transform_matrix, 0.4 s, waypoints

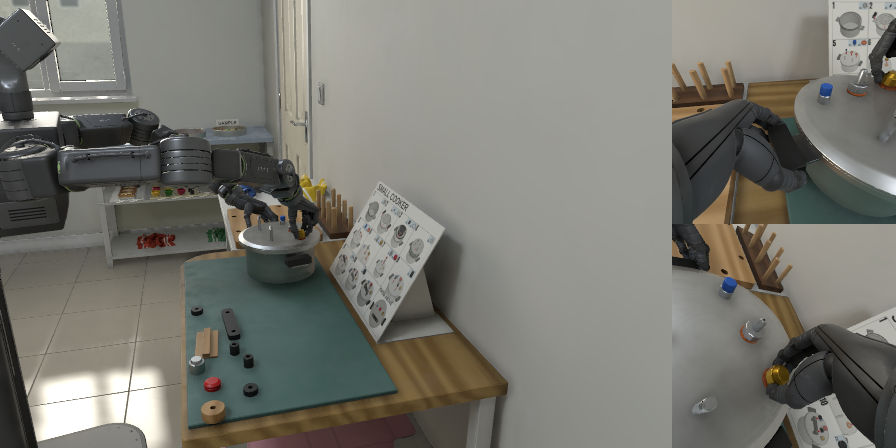R 660 -137 132, -1 -2 -100, 89 46 -2, 17, tips 13 23 104, 21 54 105, 5 53 105, -8 33 52, -17 33 47. L 611 53 91, 0 -64 -77, -100 -1 1, 60, tips 13 -11 104, 17 -83 105, 3 -84 105, -11 -78 102, -23 -79 90. Base. Camera 184 -1386 624, 40 86 -33, 91 -42 0
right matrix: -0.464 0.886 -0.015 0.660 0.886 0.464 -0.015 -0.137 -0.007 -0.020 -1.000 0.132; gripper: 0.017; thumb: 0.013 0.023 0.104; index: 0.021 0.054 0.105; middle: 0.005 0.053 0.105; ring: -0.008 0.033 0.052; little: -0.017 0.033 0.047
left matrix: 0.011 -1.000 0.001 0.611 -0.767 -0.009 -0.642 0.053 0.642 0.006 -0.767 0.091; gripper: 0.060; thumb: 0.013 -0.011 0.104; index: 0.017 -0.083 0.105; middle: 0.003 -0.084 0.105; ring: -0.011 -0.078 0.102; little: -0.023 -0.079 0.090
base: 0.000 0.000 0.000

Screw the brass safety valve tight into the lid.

right matrix: 0.467 0.884 -0.004 0.657 0.884 -0.467 0.003 -0.135 0.001 -0.005 -1.000 0.134; gripper: 0.003; thumb: 0.015 0.040 0.099; index: 0.019 0.045 0.103; middle: 0.005 0.046 0.102; ring: -0.008 0.033 0.049; little: -0.017 0.033 0.045
left matrix: 0.010 -1.000 0.002 0.611 -0.766 -0.009 -0.642 0.054 0.642 0.005 -0.766 0.091; gripper: 0.046; thumb: 0.013 -0.015 0.104; index: 0.017 -0.078 0.106; middle: 0.003 -0.082 0.105; ring: -0.010 -0.078 0.102
base: 0.000 0.000 -0.001
